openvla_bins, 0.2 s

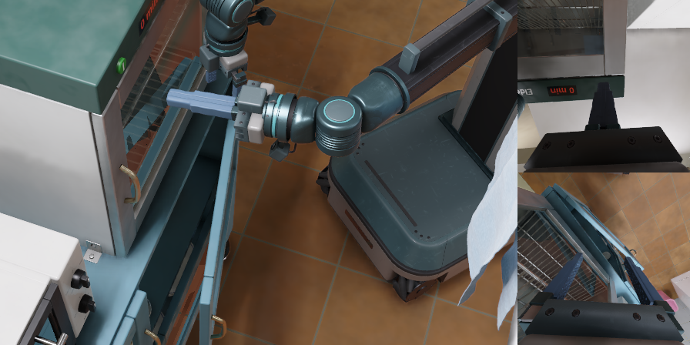R -62 -139 1520, -6 53 85, 52 74 -43, 80. L -119 -107 1247, -97 -18 18, -25 84 -48, 0. Camera 2308, 6 -53 -85

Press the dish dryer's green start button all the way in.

128 128 128 128 128 128 255 135 118 116 126 115 144 0
